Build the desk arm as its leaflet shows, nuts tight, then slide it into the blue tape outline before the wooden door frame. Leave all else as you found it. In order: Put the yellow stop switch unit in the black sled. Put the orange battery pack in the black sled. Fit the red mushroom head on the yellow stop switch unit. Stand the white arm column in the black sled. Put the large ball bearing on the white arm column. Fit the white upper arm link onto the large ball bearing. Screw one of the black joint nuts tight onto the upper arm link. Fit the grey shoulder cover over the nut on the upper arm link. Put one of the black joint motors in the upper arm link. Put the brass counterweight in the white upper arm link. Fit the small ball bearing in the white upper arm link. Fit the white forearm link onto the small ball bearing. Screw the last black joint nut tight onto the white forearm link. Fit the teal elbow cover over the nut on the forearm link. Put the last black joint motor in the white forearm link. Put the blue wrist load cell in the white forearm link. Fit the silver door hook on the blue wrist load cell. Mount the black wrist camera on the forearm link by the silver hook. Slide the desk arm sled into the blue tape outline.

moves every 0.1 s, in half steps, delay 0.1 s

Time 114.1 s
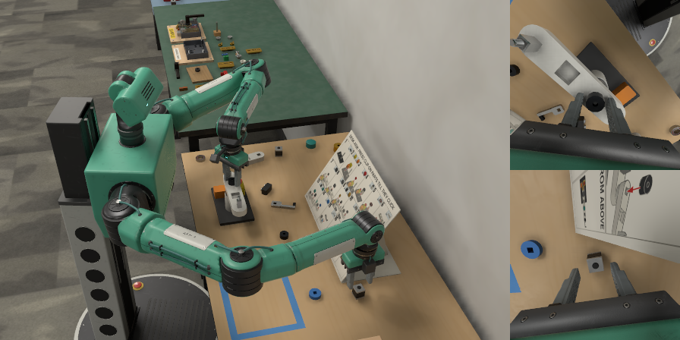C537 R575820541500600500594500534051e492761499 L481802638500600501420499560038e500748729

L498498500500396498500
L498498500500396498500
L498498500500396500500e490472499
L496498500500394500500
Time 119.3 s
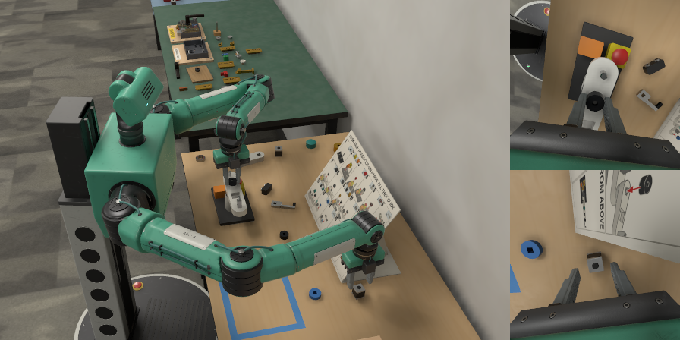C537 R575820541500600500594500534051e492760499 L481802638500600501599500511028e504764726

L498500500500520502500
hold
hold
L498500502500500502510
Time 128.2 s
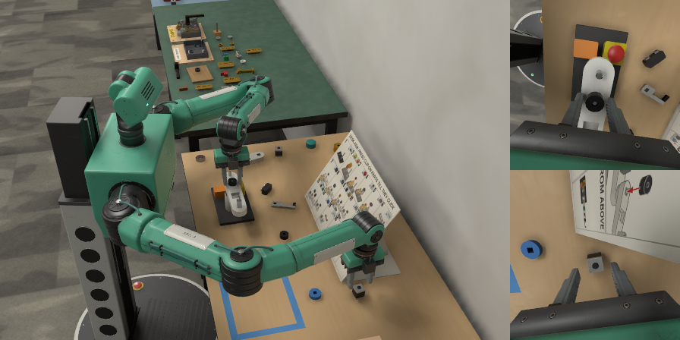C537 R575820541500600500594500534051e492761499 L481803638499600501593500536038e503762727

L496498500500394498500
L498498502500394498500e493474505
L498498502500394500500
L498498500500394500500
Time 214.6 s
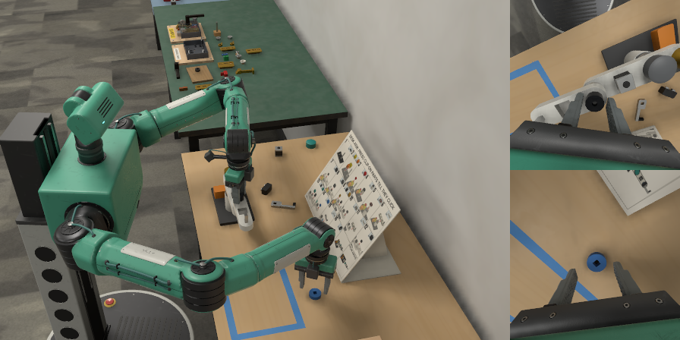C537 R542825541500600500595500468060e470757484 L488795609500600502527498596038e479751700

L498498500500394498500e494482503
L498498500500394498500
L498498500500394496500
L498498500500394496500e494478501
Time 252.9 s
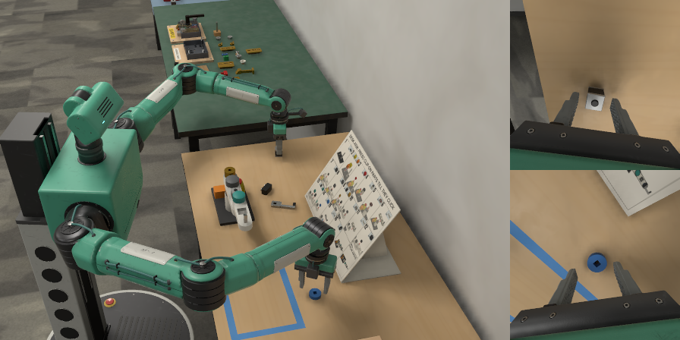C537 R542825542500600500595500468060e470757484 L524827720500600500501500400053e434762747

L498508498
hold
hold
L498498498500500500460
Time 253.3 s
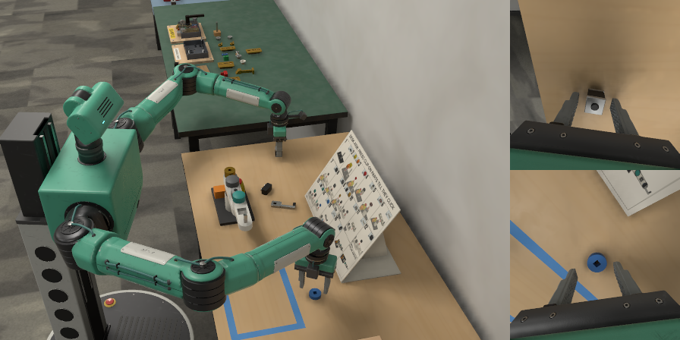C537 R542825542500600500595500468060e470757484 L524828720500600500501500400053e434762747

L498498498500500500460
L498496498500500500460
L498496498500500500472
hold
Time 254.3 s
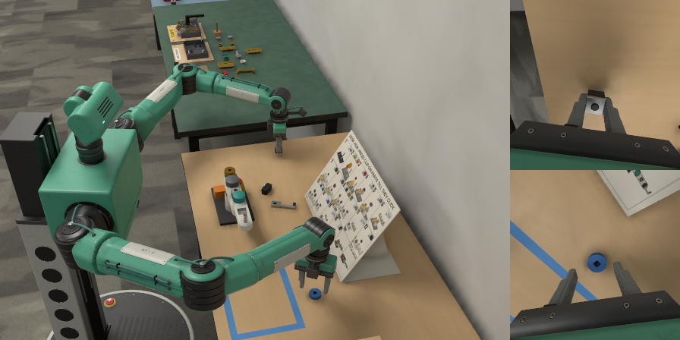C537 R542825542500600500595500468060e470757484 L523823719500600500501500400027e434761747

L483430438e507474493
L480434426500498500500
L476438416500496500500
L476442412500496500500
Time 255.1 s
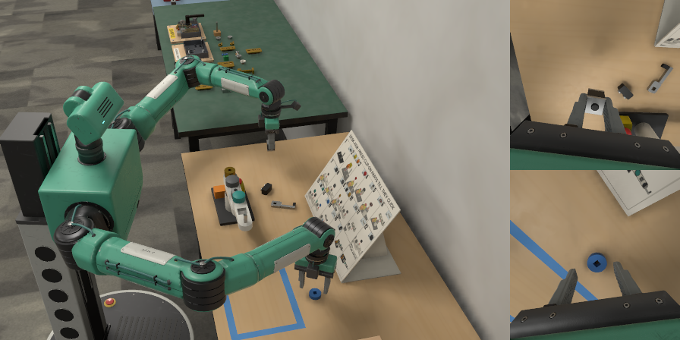C537 R542825542500600500595500468060e470757484 L514797685500600501506501400027e440751742

L473460404500496500500e539470467
L473464404500496500500e542468461
L473464404500496500500e542468459
L473466402500496500500e543468455
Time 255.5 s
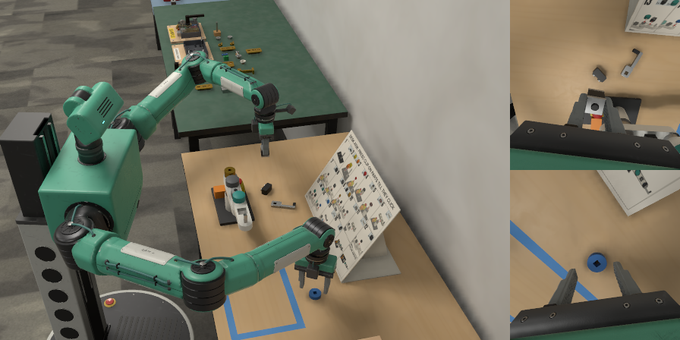C537 R542825541500600500595500468060e470757484 L508788661500600502510502400027e449742733

L473470402498496500500e545468449
L473472400498496500500e544468445
L473476402500496500500e545468439
L473478402500496500500e545468435
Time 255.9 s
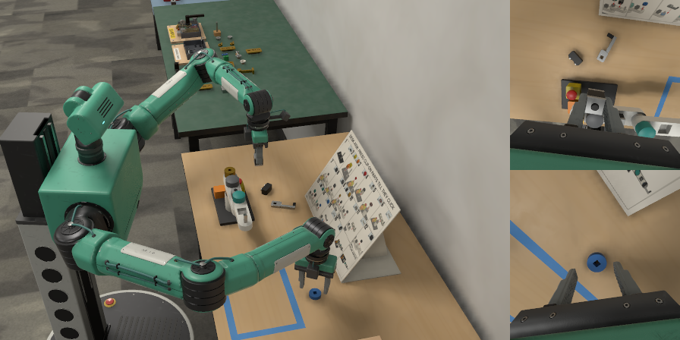C537 R542825541500600500595500468060e470757484 L502783642500600502513502401027e456737725

L473482400500496500500e542468431
L473486400500496500500e542472427
L470490399500496500500e540476423
L471498401500496500500e537478419
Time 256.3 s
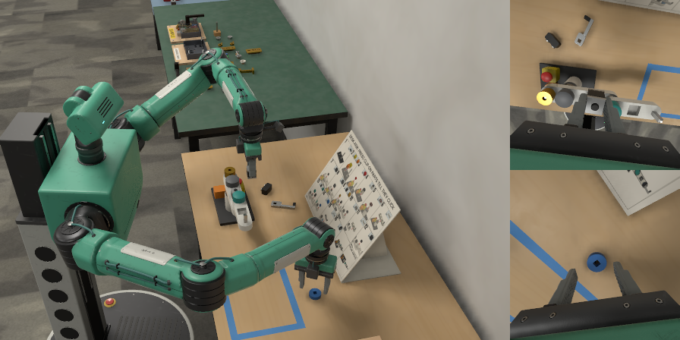C537 R542825541500600500595500468060e470757484 L496780617500600503516503401027e468728705

L473508402498496500500e535484420
L476518408498496500500
L480530432
L485536457500498500500
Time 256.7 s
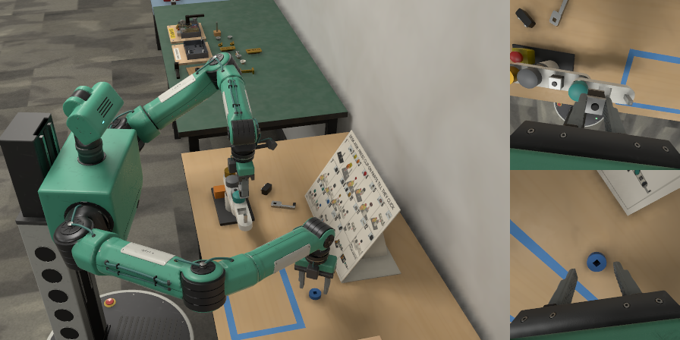C537 R542825541500600501595500468060e470757484 L490784597499600503519503402027e474725688

L492532481
L495524493
L498512498
hold
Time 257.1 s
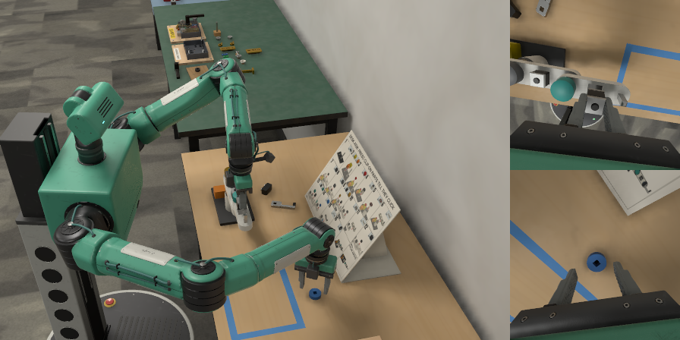C537 R542825541500600500595500468060e470757484 L489790594499600502520503402027e476727685

L498498502
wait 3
L498498502
L498498504
hold
hold
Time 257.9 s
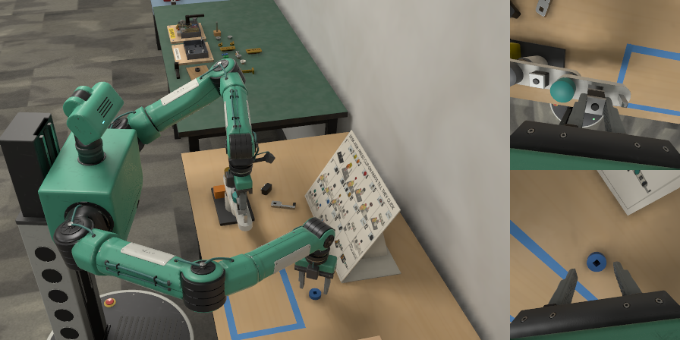C537 R542825541500600501595500468060e470757484 L490790595499600502520503402027e476728686

hold
L498502500498500500500
L500508500
L500510502
L498510502
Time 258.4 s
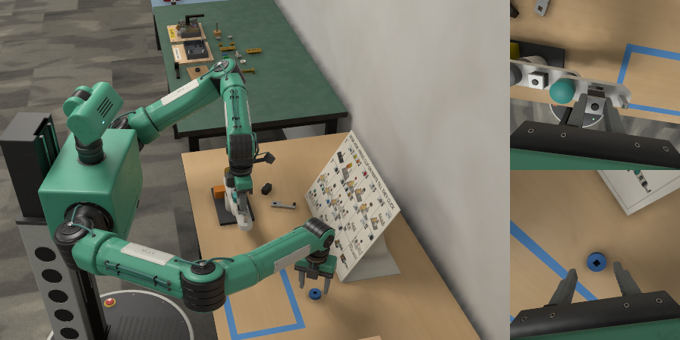C537 R542825541500600501595500468060e470757484 L490791595499600502520502402027e477728686

L498506500
L498504500
L498510500
L498514502
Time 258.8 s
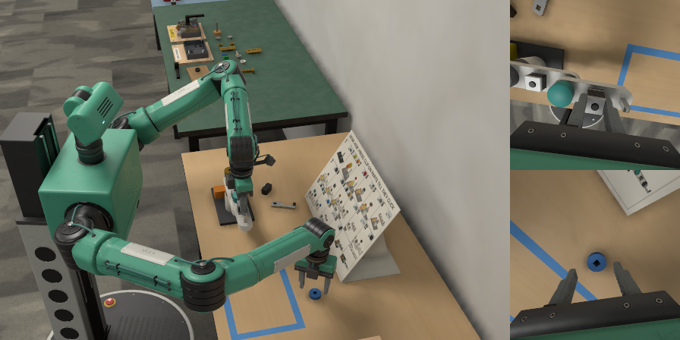C537 R542825541500600501595500468060e470757484 L490793595499600502520502402027e477729686

L498508502
hold
hold
L496502500
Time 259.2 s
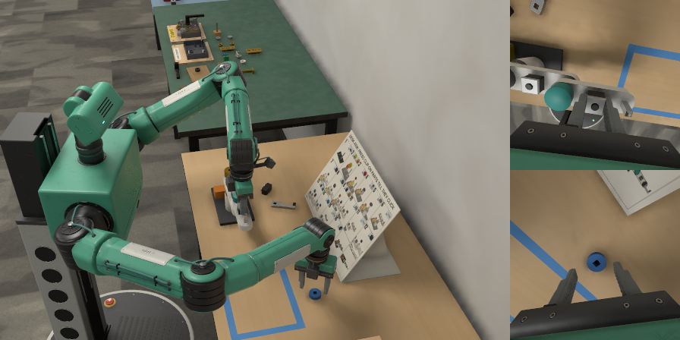C537 R542825541500600501595500468060e470757484 L490795595499600502520502402027e478730686

L498506500e500500498
hold
hold
hold
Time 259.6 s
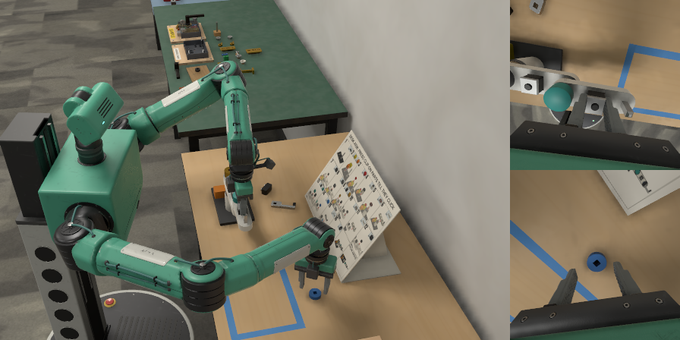C537 R542825541500600500595500468060e470757484 L490796595499600502520502402027e477730686

hold
L498500500498500500511
L498498500
hold
hold
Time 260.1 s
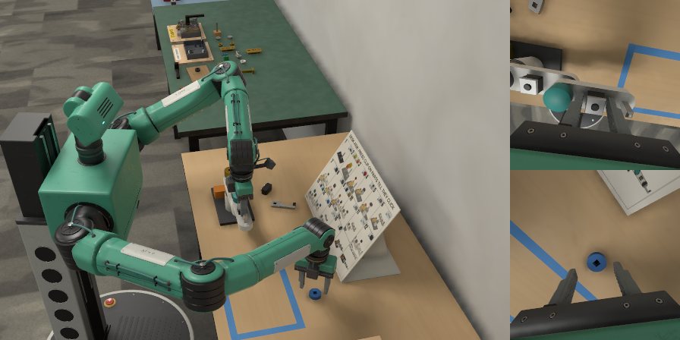C537 R542825541500600500595500468060e470757484 L490796595499600501520501402038e477730686

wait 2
L498478502
L498456504
L506440519500504498500
L518438536500508498506
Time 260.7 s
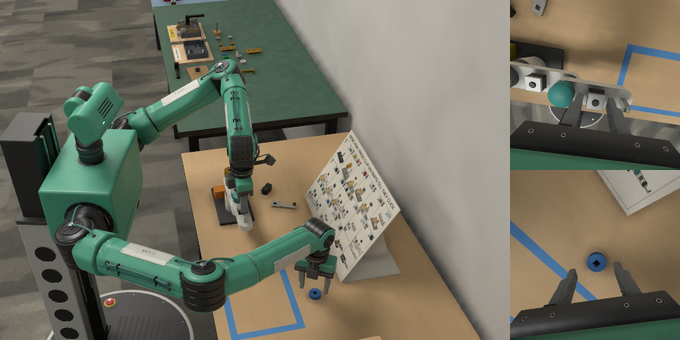C537 R542825541500600500595500468060e470757484 L490792595499600501520501402038e476728687

L533470563500514500500
L543508582500520500512e485526562
L548538587500520500500e487538564
L545552581500518500500e490546557
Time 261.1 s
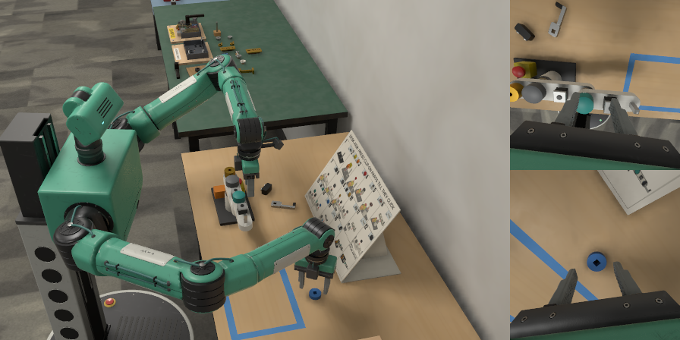C537 R542825541500600501595500468060e470757484 L497785608500600500509500400050e472730698

L543564578502518500500e490550553
L538568572502518498500e489550548
L536572568500516498500e489548544
L536574568500514498500
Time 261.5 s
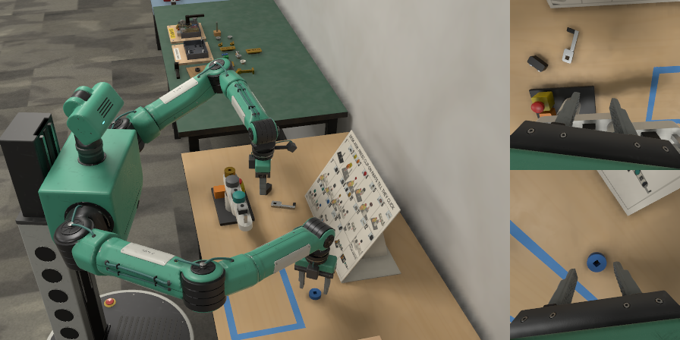C537 R542825541500600500595500468060e470757484 L509801627500600500493500400050e469743713

L535578562500514498500
L531578557500514500500
L523570546500510500500
L518556532502508498500e499526508
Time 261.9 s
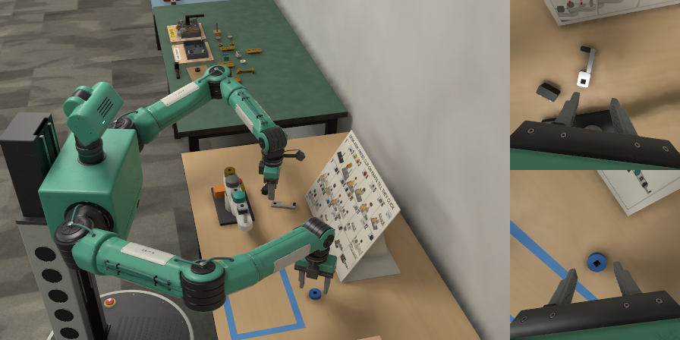C537 R542825541500600500595500468060e470757484 L516818640500600500483500401050e467753720

L510538519e502512500
L505524509500502500500
L501512506
hold
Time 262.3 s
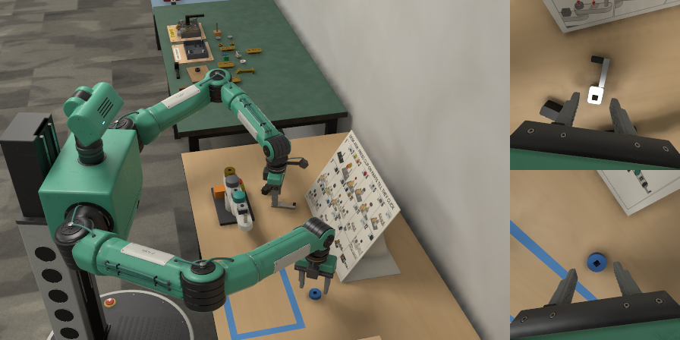C537 R542825541500600500595500468060e470757484 L519826644500600500480500402050e466755720

hold
hold
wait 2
L500496496
hold
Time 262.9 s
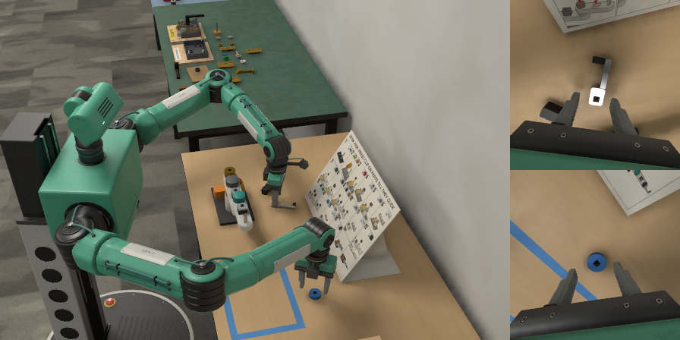C537 R542825541500600500595500468060e470757484 L519827644500600500480500402050e466755720

L498498498
hold
hold
R502512502
R506526503
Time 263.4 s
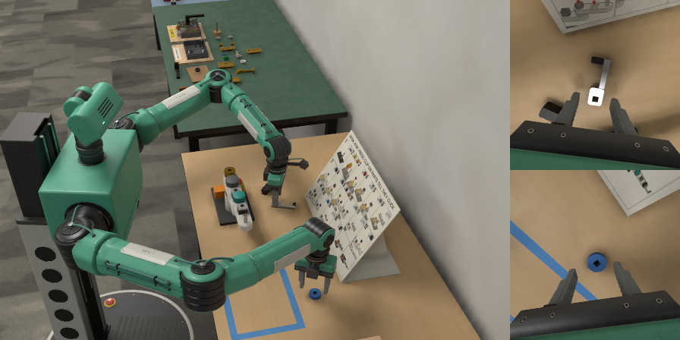C537 R542825541500600500595500468060e470757484 L519827644500600500480500402050e466755720

R504528502498500500500
R500520500
R498512498
R498508498
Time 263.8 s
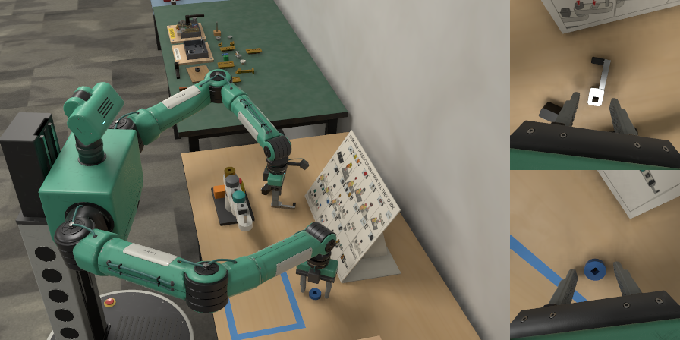C537 R543831542500600500595500468060e471760485 L519827644500600500480500402050e466755720

hold
hold
R498498500500500498460
R498498500500500498460
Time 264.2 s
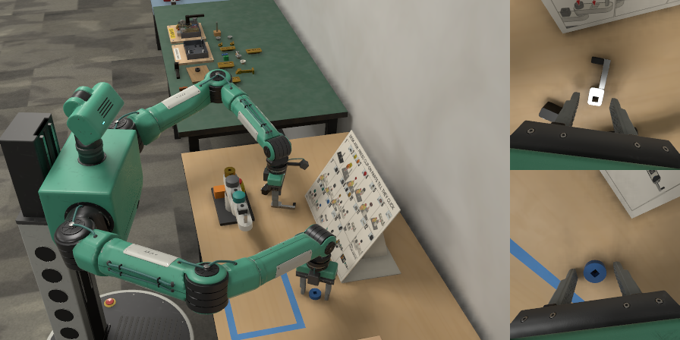C537 R543832542500600500595500468060e471760485 L519827644500600500480500402050e466755720

R498498498500500500460
R498498498500500500463
hold
hold
R494478503
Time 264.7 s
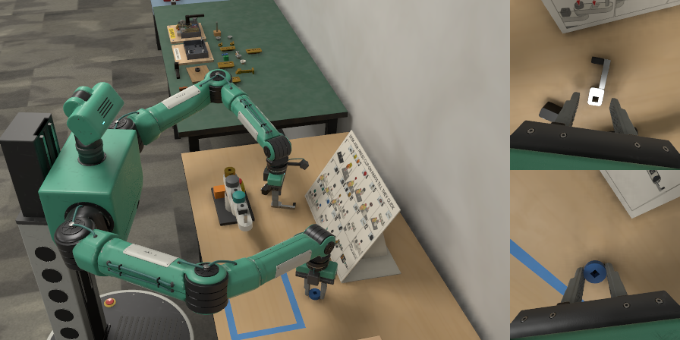C537 R543832542501600499595499468035e471760485 L519827644500600500480500402050e466755720

R489456507
R476436519502500500500
R463426528
R452420536
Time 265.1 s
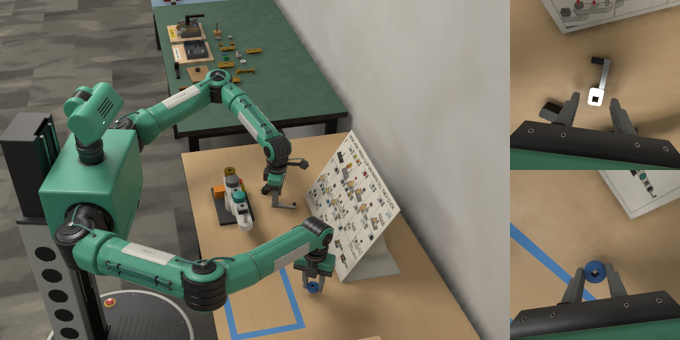C537 R539822545501600500595499468035e469754483 L519827644500600500480500402050e466755720

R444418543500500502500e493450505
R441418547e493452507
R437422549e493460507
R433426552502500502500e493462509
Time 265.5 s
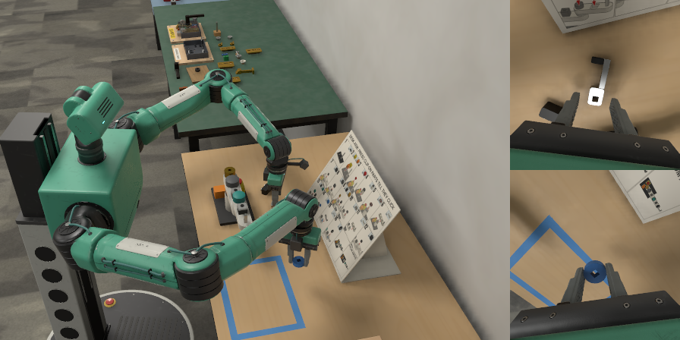C537 R529807553501600500595499468035e467746483 L519827644500600500480500402050e467755720

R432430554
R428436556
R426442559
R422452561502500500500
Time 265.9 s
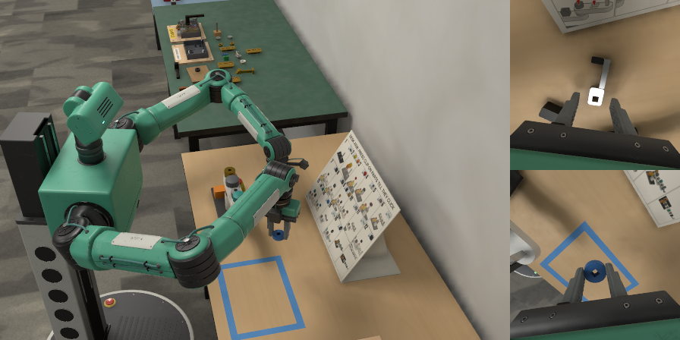C537 R512790566500600501595500468017e465735486 L519827644500600500480500402050e467755720

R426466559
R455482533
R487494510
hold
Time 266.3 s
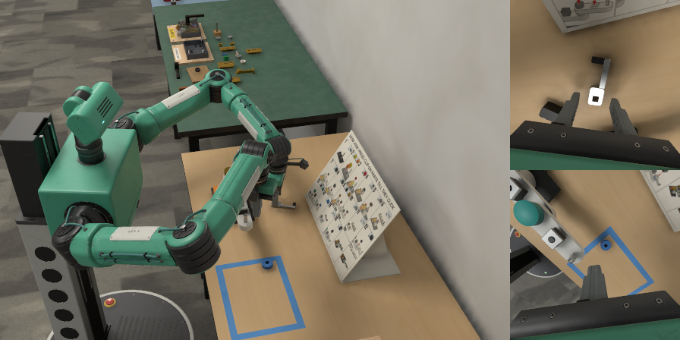C537 R500784576501600501595500468000e465731489 L519827644500600500480500402050e467755720

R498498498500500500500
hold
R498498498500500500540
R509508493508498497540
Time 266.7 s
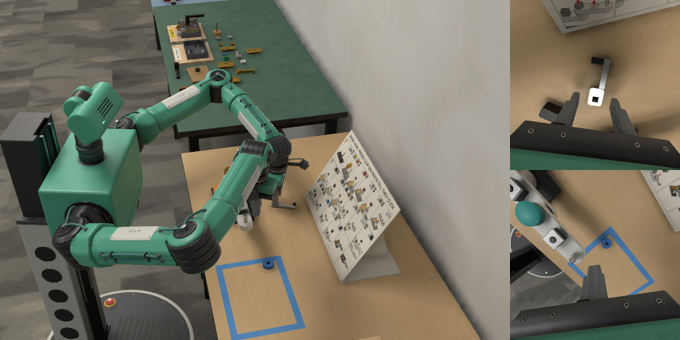C537 R500784576501600501595500468000e465731489 L519827644500600500480500402050e467755720

R521522486517498494540
R526542483521498494540
R526562483521496494520
R521580488517496494500
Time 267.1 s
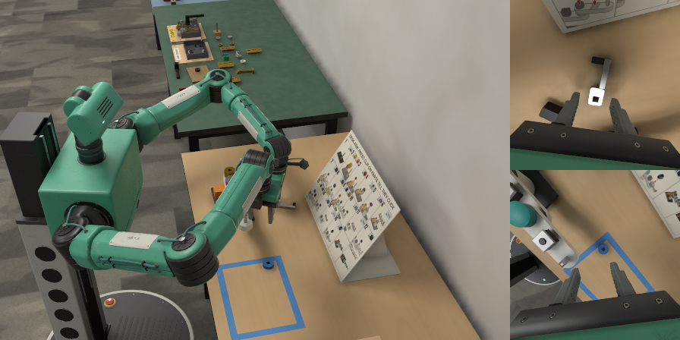C537 R504789574504599512595500470059e464737483 L519827644500600500480500402050e467755720

R513592490513498494500
R509598493510500497500e502556480
R506596495506500497500e505552489
R502580498504500498500e506542495
